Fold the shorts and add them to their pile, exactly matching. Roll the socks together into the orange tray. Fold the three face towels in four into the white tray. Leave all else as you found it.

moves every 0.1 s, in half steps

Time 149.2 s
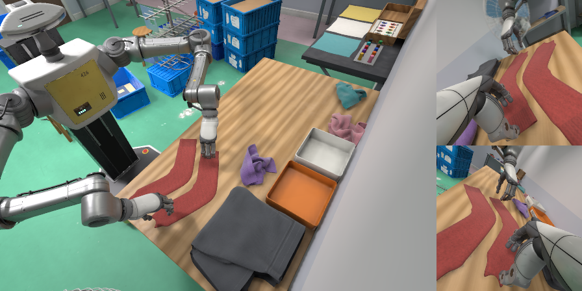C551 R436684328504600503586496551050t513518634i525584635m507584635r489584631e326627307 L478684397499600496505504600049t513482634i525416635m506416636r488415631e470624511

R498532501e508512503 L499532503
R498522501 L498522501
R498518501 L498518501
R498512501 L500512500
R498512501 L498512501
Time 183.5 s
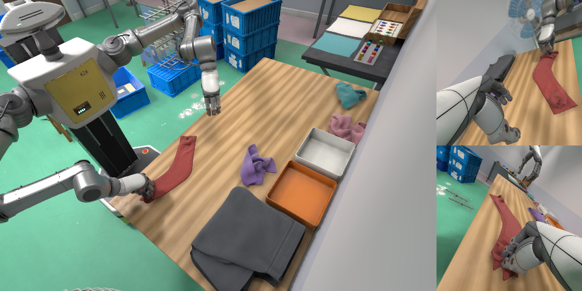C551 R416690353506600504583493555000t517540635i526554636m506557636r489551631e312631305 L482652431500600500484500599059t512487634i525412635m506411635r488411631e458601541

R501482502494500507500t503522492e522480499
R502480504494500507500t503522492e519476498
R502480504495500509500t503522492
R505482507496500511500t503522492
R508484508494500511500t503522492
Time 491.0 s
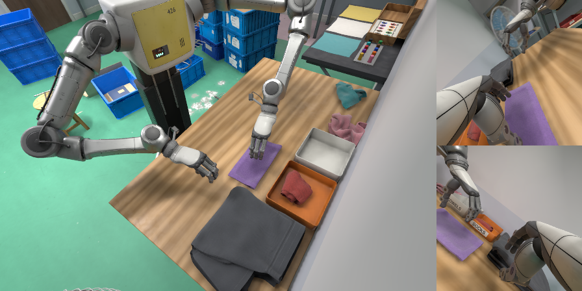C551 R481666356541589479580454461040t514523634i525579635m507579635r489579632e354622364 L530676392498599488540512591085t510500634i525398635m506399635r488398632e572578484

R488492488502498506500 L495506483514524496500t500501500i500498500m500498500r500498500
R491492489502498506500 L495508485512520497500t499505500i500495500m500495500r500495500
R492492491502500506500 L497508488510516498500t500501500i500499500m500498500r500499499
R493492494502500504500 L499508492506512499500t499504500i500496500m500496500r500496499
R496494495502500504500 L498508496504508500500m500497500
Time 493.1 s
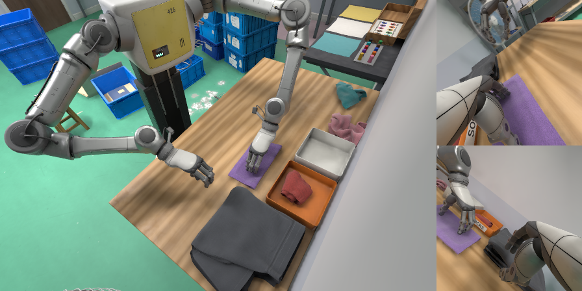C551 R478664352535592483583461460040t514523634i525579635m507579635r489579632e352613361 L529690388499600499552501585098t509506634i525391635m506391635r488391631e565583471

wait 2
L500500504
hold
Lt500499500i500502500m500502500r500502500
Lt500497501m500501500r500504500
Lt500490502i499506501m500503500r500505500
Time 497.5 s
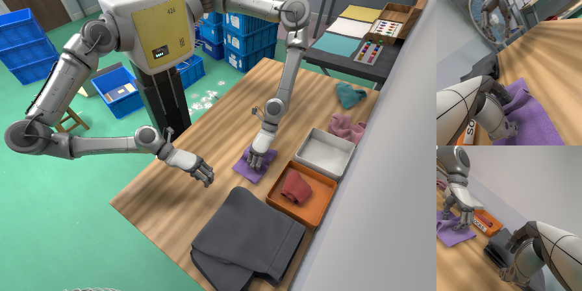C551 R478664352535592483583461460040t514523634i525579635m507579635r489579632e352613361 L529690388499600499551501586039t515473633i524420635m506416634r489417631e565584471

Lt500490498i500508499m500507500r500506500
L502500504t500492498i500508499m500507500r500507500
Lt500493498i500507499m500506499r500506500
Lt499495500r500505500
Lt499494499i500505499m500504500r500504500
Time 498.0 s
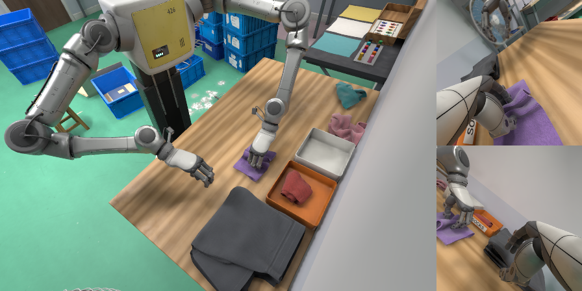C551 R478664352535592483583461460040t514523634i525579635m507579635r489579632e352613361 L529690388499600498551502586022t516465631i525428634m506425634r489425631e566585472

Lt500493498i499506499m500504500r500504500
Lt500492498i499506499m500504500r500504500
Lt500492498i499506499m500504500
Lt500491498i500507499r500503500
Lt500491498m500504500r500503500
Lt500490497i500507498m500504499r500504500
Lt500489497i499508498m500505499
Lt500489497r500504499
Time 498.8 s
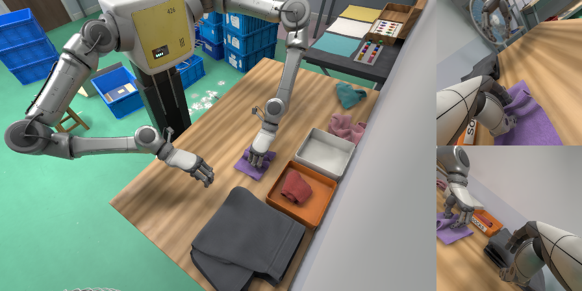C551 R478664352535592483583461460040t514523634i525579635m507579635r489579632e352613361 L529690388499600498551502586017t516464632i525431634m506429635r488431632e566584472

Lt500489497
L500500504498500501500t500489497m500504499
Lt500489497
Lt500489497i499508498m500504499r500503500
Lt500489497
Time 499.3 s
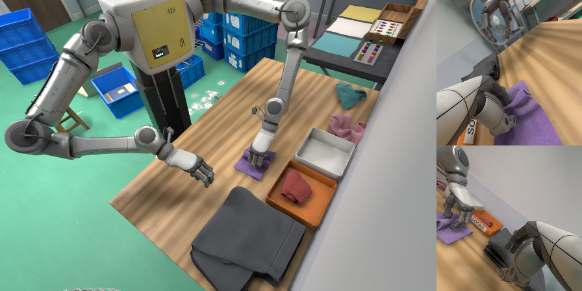C551 R478664352535592483583461460040t514523634i525579635m507579635r489579632e352613361 L529690388499600498551503586016t516463633i524431635m506430635r488432632e566585473

Lt500488497
Lt501488497i500509498m500505499
Lt501488497r500503499
L501502502t501488496r500504499
Lt501487496i499510497m500506498
Lt501487496
Lt501487496
Lt501487495
Lt501487495
Lt501487496
Lt501486496
Lt501487496
L499502503502500499500t501488497i499509498m500505499
Lt501489497i499508498m500504499
L501502502502500499500t501490497
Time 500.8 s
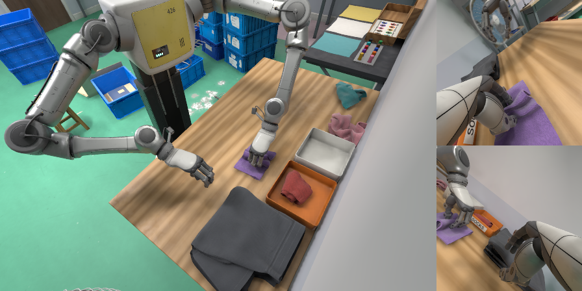C551 R478664352535592483583461460040t514523634i525579635m507579635r489579632e352613361 L529690388499600498551502586015t516464633i525432635m506432635r488434632e566584472

Lt500491498i500506498r500504500
Lt500494498i500505498m500503499
L502502504t500495499i500504499
L503502507t500496499i500503499m500501499r500501499
L504502509t500501500i499500500m500499500r500497499
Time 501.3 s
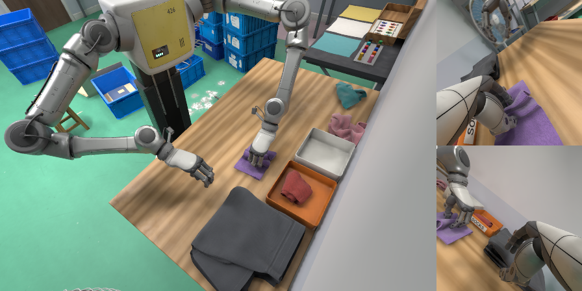C551 R478664352535592483583461460040t514523634i525579635m507579635r489579632e352613361 L529690388499600499551501586017t516465634i525432635m507432635r488435632e566584472

L504502509t499505500i500496500m500496500r501492499
L504502509t499503500i500499500m500499500r501495499
L504502509t499506500i500496500m500496500r501493500
L504502509m500498500r500497500
L503502507t499507500i500494500m500494500r500495500
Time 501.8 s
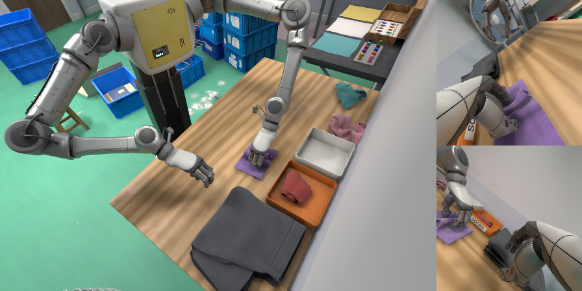C551 R478664352535592483583461460040t514523634i525579635m507579635r489579632e352613361 L530690389499600499551501586028t515471634i525427635m507427635r489426631e566584473

L503502507i500496500m500497500r500499500
L503500507t499507500i500494500m500494500r500496500
L503500507i500495500r500498500
L503500507t499508501i500492500m500492501r500495500
L503500507
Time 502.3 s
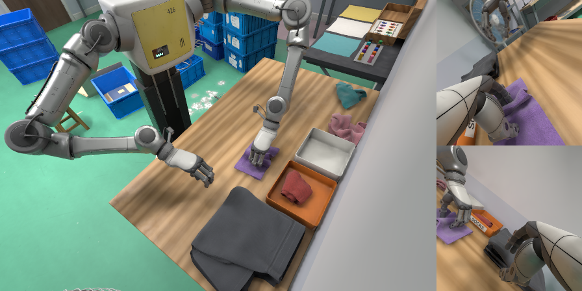C551 R478664352535592483583461460040t514523634i525579635m507579635r489579632e352613361 L531690390499600499551501586042t514479634i525420635m507420635r489422631e567584474

L503500507t499508500i500492500m500492500r500495500
L503500507
L503500507t499507500i500494500m499493500r500495500
L503500507t499506500i500495500m499494500r500496500
L503500507t499506499i500494499m499494500r500495500
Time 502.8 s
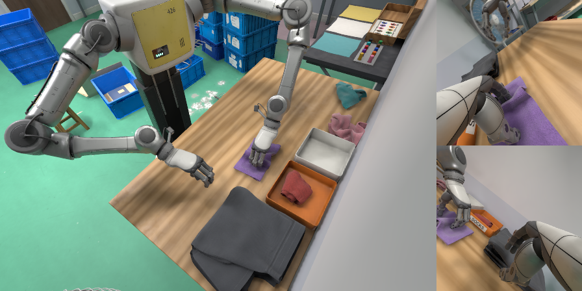C551 R478664352535592483583461460040t514523634i525579635m507579635r489579632e352613361 L532690392499600499551501586063t512489634i525410635m506409635r489414631e568584475

L503500507i501496500m500497500
Lt500494500i500503500m501501500r500501500
Lt501485500i500509501m501505500r500503500
Lt502479499i499513500m500507500
Lt501483498m500506500r500503500
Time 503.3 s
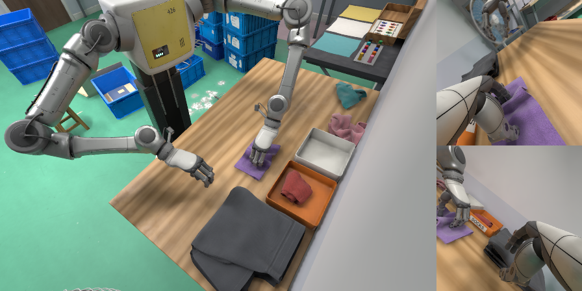C551 R478664352535592483583461460040t514523634i525579635m507579635r489579632e352613361 L532690392499600499551501586050t514479634i525414635m507411635r489413631e568584476

Lt500491499i500507499m500506500r500505500
Lt499498500i500505500m500506500r500508500
Lt499502501i500503500r500507500
Lm500503500r500506500
Lm500502500r500504500
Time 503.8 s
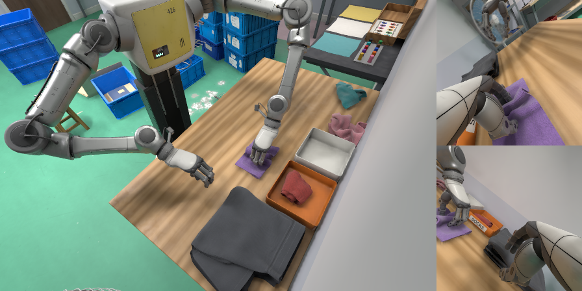C551 R478664352535592483583461460040t514523634i525579635m507579635r489579632e352613361 L532690392499600499551501586036t515472633i524421635m506419635r489422631e568584476

Lt499502500
Lr500502500
hold
Lt499504501i500498501m500499501r500498500
L501500502502500499500i500499501m500500501r500496500
Lt499508500i500495500m500496500r500491500
Lt498511500i500491500m500492500r500489500
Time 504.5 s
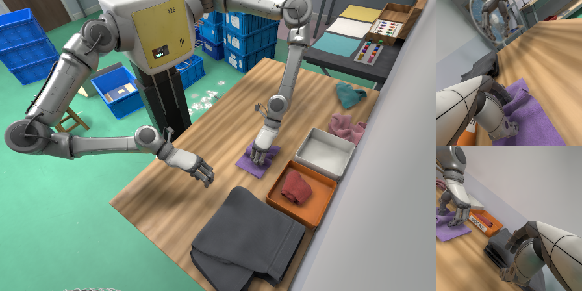C551 R478664352535592483583461460040t514523634i525579635m507579635r489579632e352613361 L532690392499600500551501586040t514476634i524421636m506419635r489422632e568583475

L499500503t498515500i501486500m500488500r500488500
Lt498515500i501485500m500487500r500490500
Lt498512499i500488499m500489500
Lt499508499
Lt500502500r500501500
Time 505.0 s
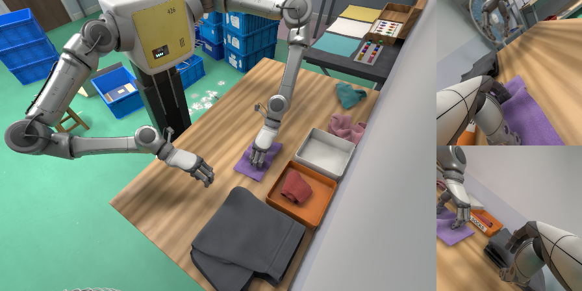C551 R478664352535592483583461460040t514523634i525579635m507579635r489579632e352613361 L532690393500600500551500586078t511497633i525402635m506402635r489406632e568583475

Lt501489500i500505500m500503500r500503500
Lt501481500i500510501m500507500
Lt501479499i500512501m500508500
L498500501t500488499m500506500r500503500
Lt500495500i500505500m500505500r500505500
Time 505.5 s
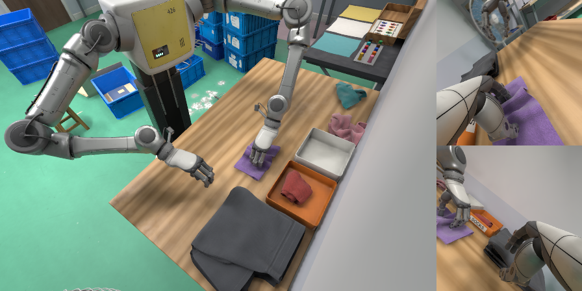C551 R478664352535592483583461460040t514523634i525579635m507579635r489579632e352613361 L532690392499600500551501586050t514477633i525412636m506409635r489410632e568583475

Lt498503500i500500499m500501500r500502500
Lt498511501i500494500m500496500r500495500
Lt497517500i500490500m500492500r500490500
Lt497516500i500490500m500492500r500491500
Lt498512500i500493500m500494501
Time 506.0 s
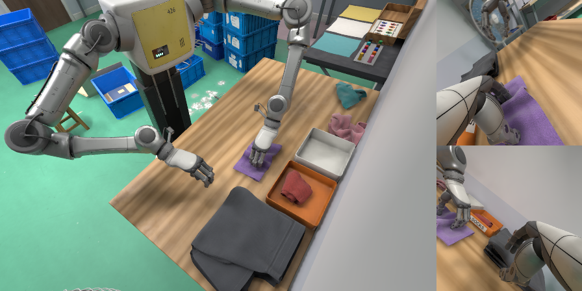C551 R478664352535592483583461460040t514523634i525579635m507579635r489579632e352613361 L532690392499600500551501586071t512492634i525405635m506404635r489404632e568583475

Lt499508500i500495500m500496501
hold
Lt499505500i500496500m500496500r500498500
L498500501m500496500
Lt499504499i500495499m500494499r500496500
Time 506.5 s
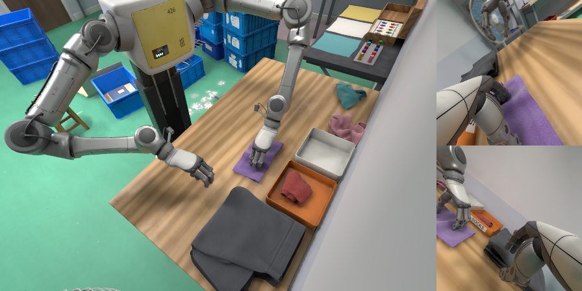C551 R478664352535592483583461460040t514523634i525579635m507579635r489579632e352613361 L532690392499600500551501586086t510502634i525399636m506399635r489401632e568583475

Li500497500m500498500r500498500
Lt500494501i500503500m500503500r500502500
L498498501t500486502i500509501m500506500r500505500
Lt500483502i500510501m500507500
Lt500491500i500505500m500503500r500501500
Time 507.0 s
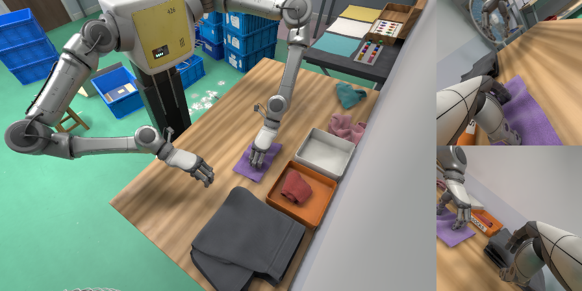C551 R478664352535592483583461460040t514523634i525579635m507579635r489579632e352613361 L532690392499600500551501586077t511495635i525402636m506401635r489402632e567583475

Lt499503499i500497500m500497500r500496500
Lt498512498i500492499m500494500r500493500
Lt498512499i500492499m500494500r500494500
Lt498510499i500493499m500495500
Lt499506499
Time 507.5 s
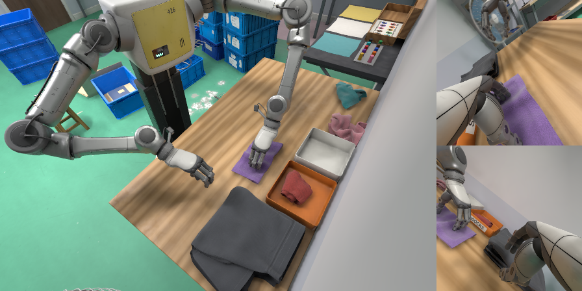C551 R478664352535592483583461460040t514523634i525579635m507579635r489579632e352613361 L532690392500600500551500586089t510502634i525396635m506396635r489396632e567583475

Li500497500m500498500
L501500502t499503499i500497500m500497500r500498500
L500500500t499503500i500497500m500497501r500497500
Lt500500501
Lt500501501i500497500m500496500r500497500
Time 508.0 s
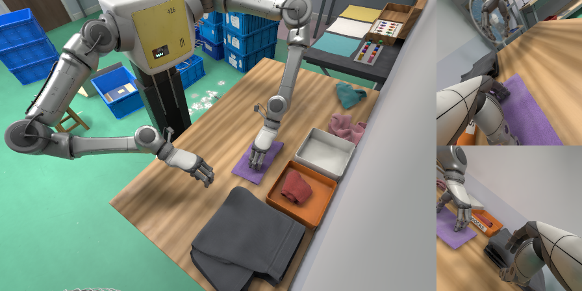C551 R478664352535592483583461460040t514523634i525579635m507579635r489579632e352613361 L532690392499600500551501586098t509507633i525392635m506392636r489394632e567583475

Li500497500
L498500501t500503499i500496499m500494499r500496499
Lt500503499i500497499m500495500
Lt499505498i500496498m500494500r500496500
L498498501t499505499
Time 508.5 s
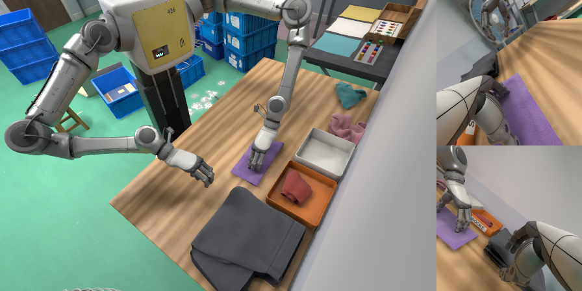C551 R478664352535592483583461460040t514523634i525579635m507579635r489579632e352613361 L531690391499600500551500586103t509509633i525387634m506386635r489388631e567583474

Li500499500
Lt500501500i500502501
Lt500498501m500499500
Li500502501m500501500
Lt500498501
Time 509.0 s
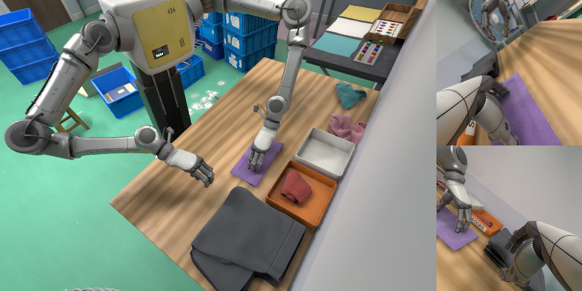C551 R478664352535592483583461460040t514523634i525579635m507579635r489579632e352613361 L531690391499600500551500586103t508512632i525387634m506384635r489387632e567583474

Lm500501500
Lm500502500
hold
Lm500502500
Lm500502500
hold
Lm500502500
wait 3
Lm500501501
L502500504
hold
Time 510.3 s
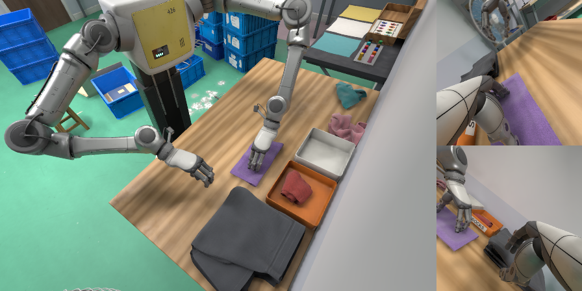C551 R478664352535592483583461460040t514523634i525579635m507579635r489579632e352613361 L531690391499600500551500586103t509511633i525388635m506387635r489387632e567583474

hold
Lm500502500
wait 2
L501492502498502501500
L501486502t500498501i500502501m500504501r500502500
L499482503
L499484503t501496501m500501500r500501500
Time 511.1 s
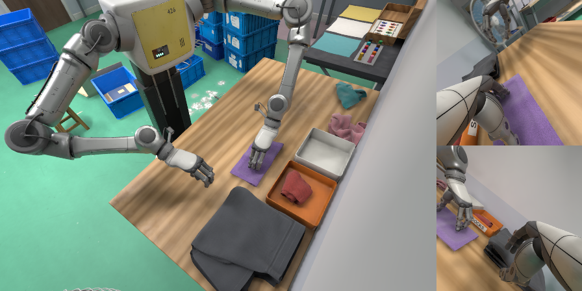C551 R478664352535592483583461460040t514523634i525579635m507579635r489579632e352613361 L531688391499600499552501586103t509509633i525390636m506391636r489389632e568582475

L499488503t500499500m500499499r500503500
L500494500t500495501i500501500m500500499
L500496500t500501500i500499500m500501500r500501500
Lt499500500i500497499r500501500
Lt499495501i500499500m500502500r500503500
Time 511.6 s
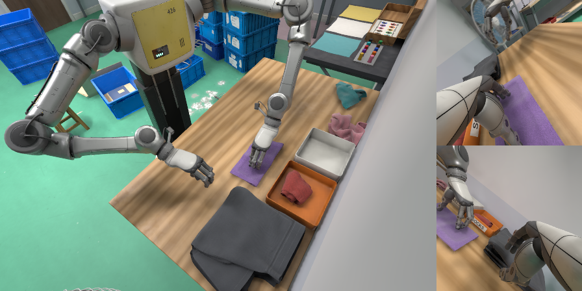C551 R478664352535592483583461460040t514523634i525579635m507579635r489579632e352613361 L531687391499600499552501586098t509506634i525393637m506391635r489391632e568581475

Lt500501500i500498499m500503500r500502500
L498498501t500499499i500500499r500502500
Lt500499499i500501499
Lt500498500i500501500m500501500
Lt500491501i500505501m500504500
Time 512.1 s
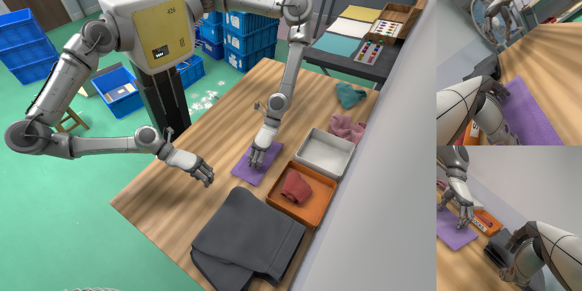C551 R478664352535592483583461460040t514523634i525579635m507579635r489579632e352613361 L531687391499600499552501586093t510504634i525393635m506394635r489394631e567581475

Lt500499500i500503500m500502500r500501500
Lt499500500i500500499m501500500r500503500
L498498501t500496500i500502500m500502500r500505500
Lt500500499i500501500m500503500r500501500
L498498501t500498499i500505500m500505500r500503500
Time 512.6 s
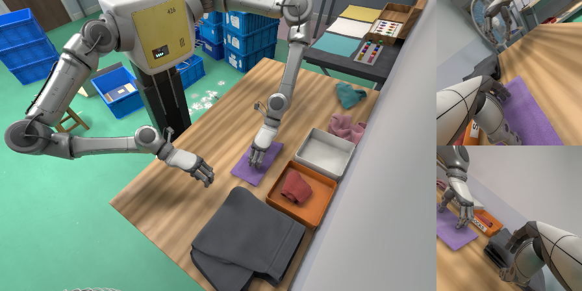C551 R478664352535592483583461460040t514523634i525579635m507579635r489579632e352613361 L531687391499600499552501586084t511498634i525397636m507398635r489398631e567581474

L498500501t500498500m500504500r500504500
Lt501496500i500504500m500504500
L498498501t501495500i500505500m500504500r500505500
Lt500496500i500502500m500501500
Lt500501500m500501500r500501500
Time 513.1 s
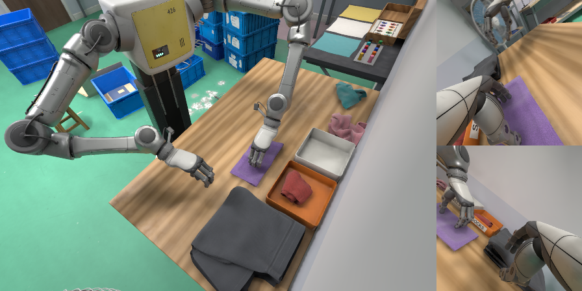C551 R478664352535592483583461460040t514523634i525579635m507579635r489579632e352613361 L531687390499600499552501586074t511494634i525403636m507404635r489404631e567581474

Lt500498500i500502500m500502500r500502500
Li500501500m500501500r500503500
Lt500492500i500504500m500502500
Lt500499500i500502500m500502500
Lt500496500i500502500
Lt500502500
Lm500501500
L501502502
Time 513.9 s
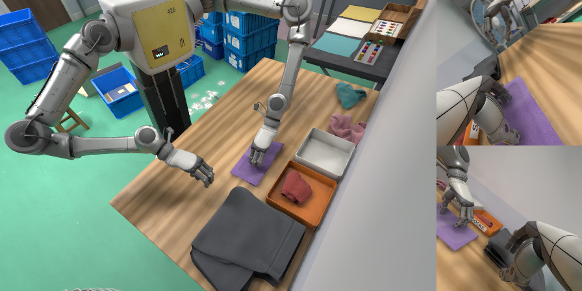C551 R478664352535592483583461460040t514523634i525579635m507579635r489579632e352613361 L531687390499600499552501586066t512490634i524407635m507407635r489407631e567581474

L501508502
L499512503
L499514503
L499512503
L499508503
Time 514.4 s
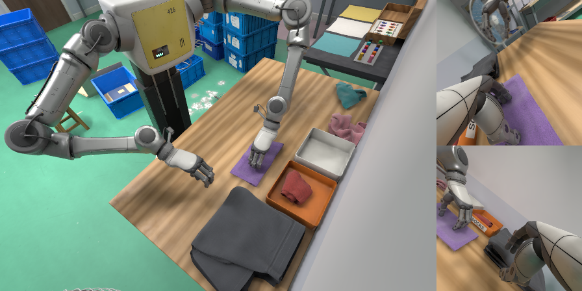C551 R478664352535592483583461460040t514523634i525579635m507579635r489579632e352613361 L531690390499600499552501586067t512491634i524407635m507407635r489407631e567584474

hold
hold
Lt500499500i500501500m500501500r500501500
Lt500497500r500504500
Lt500490500i500505500m500503500r500506500
Lt501483499i500509500m500505500
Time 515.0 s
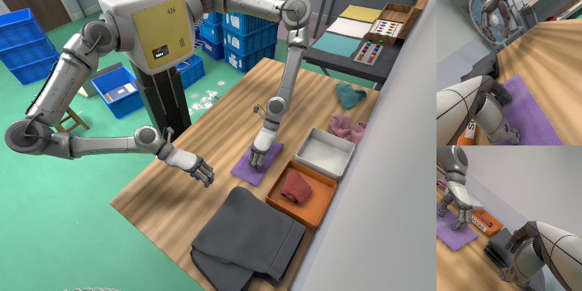C551 R478664352535592483583461460040t514523634i525579635m507579635r489579632e352613361 L531690390499600499552501586060t513486634i524410635m507409635r489412631e567584474

Lt501482498i500510499m500506499r500504500
Lt501486498i500510499m500507499r500505500
Lt500493499m500506500r500507500
L502500504t499500500i500503500m500503500r500504500
Lt498507501i500497500m500499500r500499500
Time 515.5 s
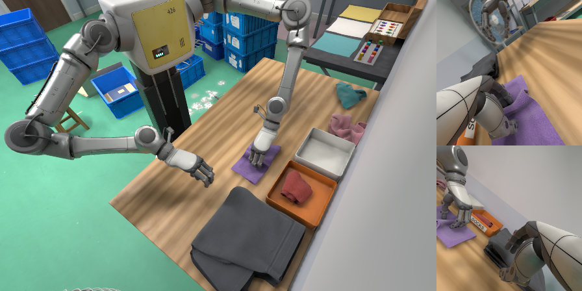C551 R478664352535592483583461460040t514523634i525579635m507579635r489579632e352613361 L531690390499600499552501586037t515472633i525420635m507418635r489419632e567584474

Lt498512502i500494501m500497501r500495500
Lt498512501m500497501
Lt498510501i500495501m500497501
Lt499507500
Lt499505500i501497500m500498500
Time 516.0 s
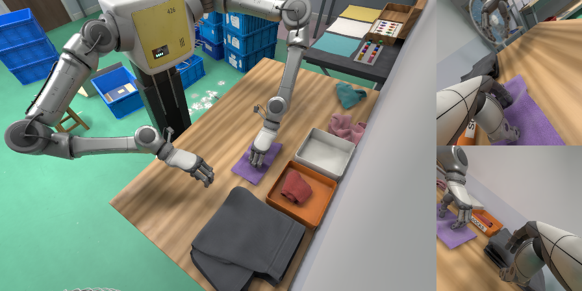C551 R478664352535592483583461460040t514523634i525579635m507579635r489579632e352613361 L531690390499600499552501586055t513485634i525414636m507414635r489414631e567584474

Lt500499500i501501500m500501500r500502500
Lt501493500i500503500r500505500
Lt501486498i499507499m500504499r500506500
Lt501481497i499510499m500505499
Lt501483497i499510498m500506499r500503500
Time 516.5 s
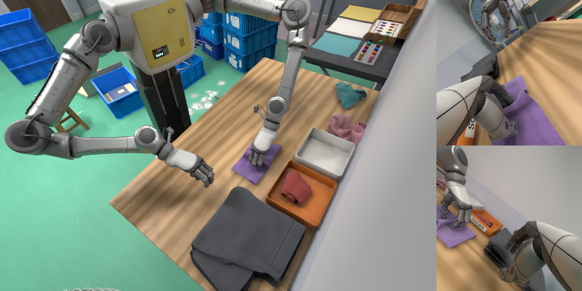C551 R478664352535592483583461460040t514523634i525579635m507579635r489579632e352613361 L531690390499600499552501586035t515471632i524421635m507418634r489420632e567584474

L499500503498500501500t500489498i500508499m500506500r500504500
Lt499496500r500505500
Lt499501501m500503500r500506500
Lt499502501m500503500
Lt499503501i500501501r500504500
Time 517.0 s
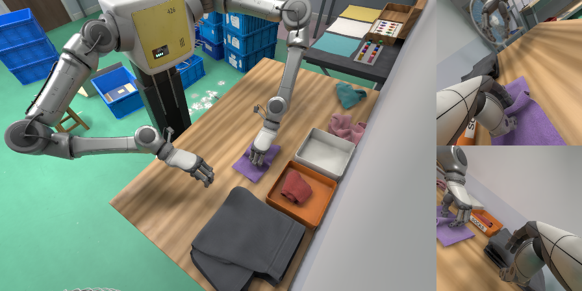C551 R478664352535592483583461460040t514523634i525579635m507579635r489579632e352613361 L531690390499600498552502586024t516467633i524427634m507425634r489427632e567585475

Lt499501501
Lt500496499i500504500m500503500r500503500
Lt500493498i500505499m500504500
Lt500489497i500507498m500506499r499503500
Lt500490497i499506498
Lt500492498i499505499m500504499r500502500
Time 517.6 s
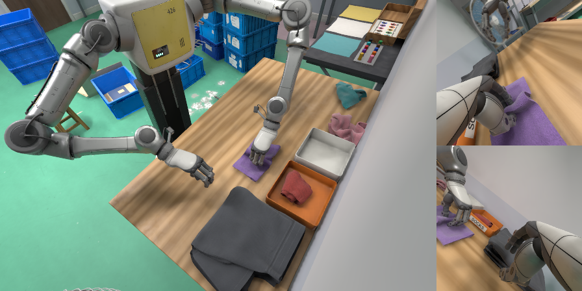C551 R478664352535592483583461460040t514523634i525579635m507579635r489579632e352613361 L531690390499600498552502586013t517461631i524432634m507429634r489431632e567585475

L501500502498500501500t499494499i499505499m500503500r500502500
Lt499494499i500505499m500503500
Lt500493498i500505499m500503500r500502500
Lt500493498i500506499m500504500r500503500
Lt500492498
Lt500492498i499506499m500504499
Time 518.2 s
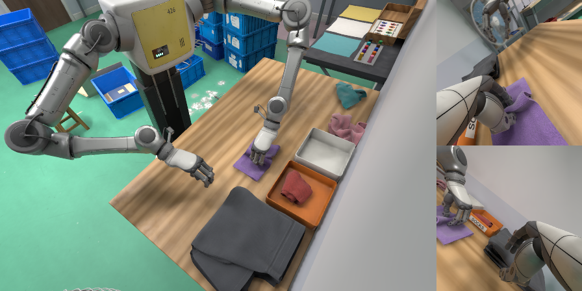C551 R478664352535592483583461460040t514523634i525579635m507579635r489579632e352613361 L531690390498600497552503586009t517459632i524434635m507432635r488435632e567585475

Lt500491497i499507498m500504499r500502500
Lt500491497m500505499r500503500
L500502504t500490497i500508498
Lt500490497
Lt500490497
Lt500489496m499505498r500502499
Lt500489496i499508497
Lt500489496
Lt500489496
Lt500489497
Lt500489497
Lt500489497
Lt500489496
Lt500489496
L499500503t500489496
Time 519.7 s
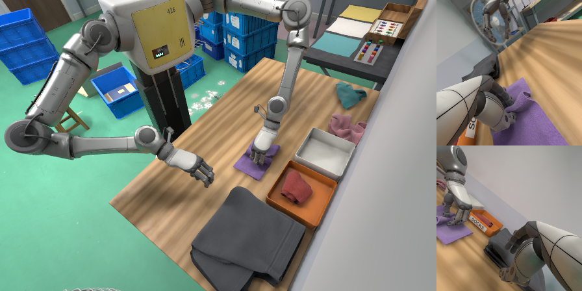C551 R478664352535592483583461460040t514523634i525579635m507579635r489579632e352613361 L531690390498600497552503586007t517458633i525435635m506434635r488438631e567585475

L499496503t500489496
L499492503t500489496
L499488503t500489496
L499484503498500501500t500489496
L499482503t500489496
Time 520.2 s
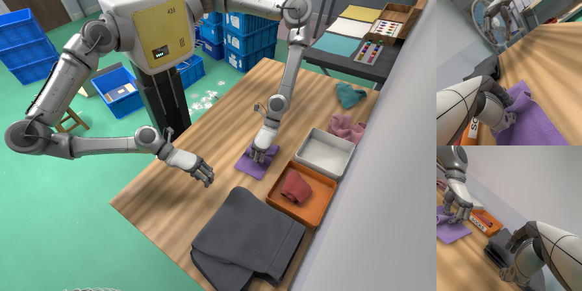C551 R478664352535592483583461460040t514523634i525579635m507579635r489579632e352613361 L531688390498600497552504586007t517458633i525435635m506434635r488438631e568584476

L499482503t500489496
L501482502t500489496
L501484502t500489496
L501484502t500489496
L499488503t500489496
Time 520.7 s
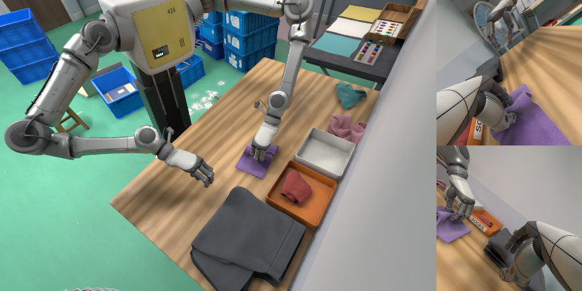C551 R478664352535592483583461460040t514523634i525579635m507579635r489579632e352613361 L531684390498600497552504586007t517458633i525435635m506434635r488438631e568580476

L499490503t500489496
Lt500489496
Lt500489496
Lt500489496
Lt500489496
Lt500489496r500501500
L497498499504498498500t500493497i499506498m500504499r500499500
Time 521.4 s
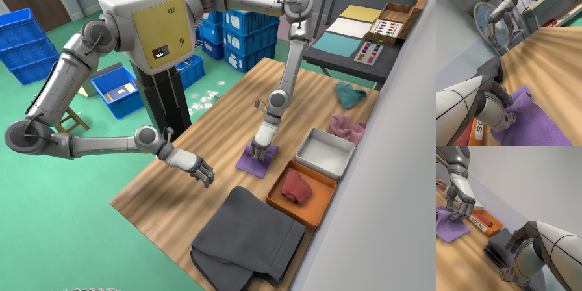C551 R478664352535592483583461460040t514523634i525579635m507579635r489579632e352613361 L531683390498600497552504586007t517458633i525435635m506434635r488438631e568579476

L497498497507494495500t499501500i499502500m500501500r500496500
L497498497505494496500t498509501i500496500m500497500r500492500
Lt498510501i500495500m500496500r500493500
Lt498509501
L502496504500500500500t499504501i500498501
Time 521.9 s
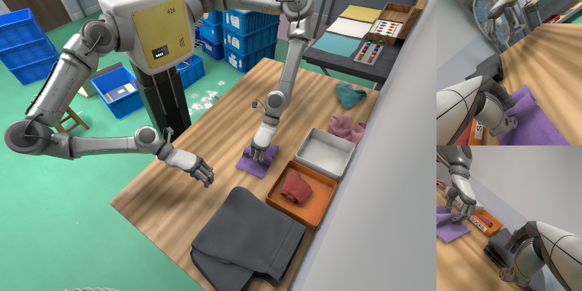C551 R478664352535592483583461460040t514523634i525579635m507579635r489579632e352613361 L530683390500600500549500587021t515468634i525430635m506430635r488430631e566576472

Lt500502500i500498500m500498500r500498500
Lt500501500r500498500
Lt500502500i500497500m500497500r500496500
hold
hold
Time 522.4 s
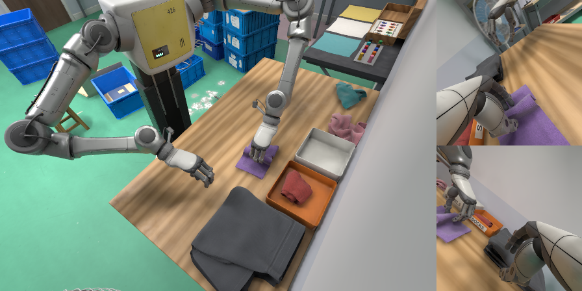C551 R478664352535592483583461460040t514523634i525579635m507579635r489579632e352613361 L530683390500600500549500587028t515471634i525427635m506427635r488426631e566576472

Lt500501500i500499500m500499500
Lt499503500i500497500m500497500r500498500
hold
Lr500498500
hold
Lt500503500i500498500m500497500r500497500
hold
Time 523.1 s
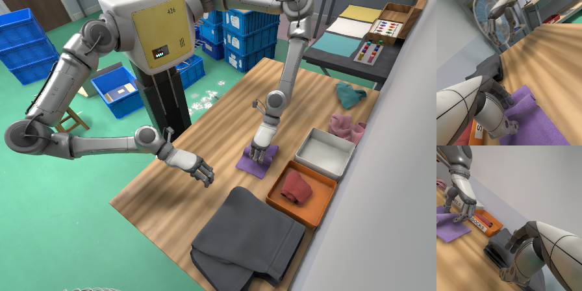C551 R478664352535592483583461460040t514523634i525579635m507579635r489579632e352613361 L530683390500600500549500587035t514475634i525423635m506423635r488423632e566576472

Li500498500
hold
Lt500503500i500497500m500497500r500497500
hold
Lm500498500
hold
Lt500503500i500497500m500498500r500498500
